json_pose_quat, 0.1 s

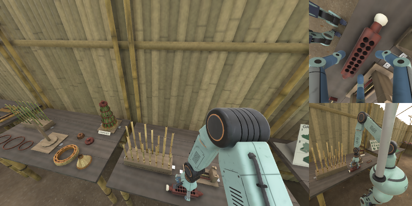R 333 83 57, 0 1 -100, 100 4 0, 82, tips 0 -49 146, 42 25 146, -42 24 146. Base. Head 11 34. Camera 57 227 854, 82 16 -56, 19 -98 0
{"arm": {"position": [0.333, 0.083, 0.057], "rotation": [0.002, -0.692, -0.722, -0.002], "gripper": 0.082, "thumb": [0.000, -0.049, 0.146], "index": [0.042, 0.025, 0.146], "middle": [-0.042, 0.024, 0.146]}, "base": [0.000, 0.000, 0.000], "head": [0.190, 0.590]}

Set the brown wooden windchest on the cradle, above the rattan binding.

{"arm": {"position": [0.333, 0.083, 0.042], "rotation": [0.005, -0.692, -0.722, -0.001], "middle": [-0.042, 0.025, 0.146]}}
